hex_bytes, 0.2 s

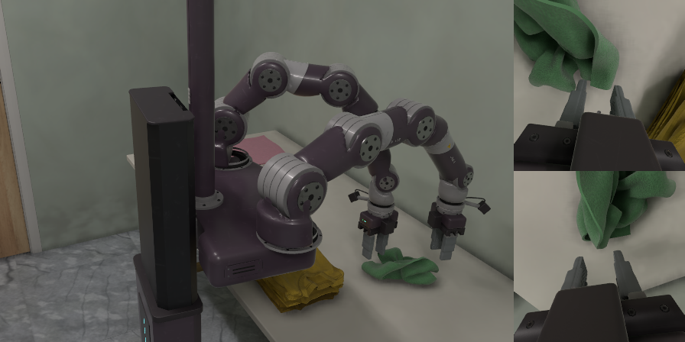R 508 773 1200, 0 100 0, -19 0 98, 40. L 340 803 1235, -1 100 0, -87 -1 -50, 36. Base. Camera 1648, 1 42 91, 100 -3 0

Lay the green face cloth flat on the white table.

82082F8978038058249227F37F789C8008008009D3800800800
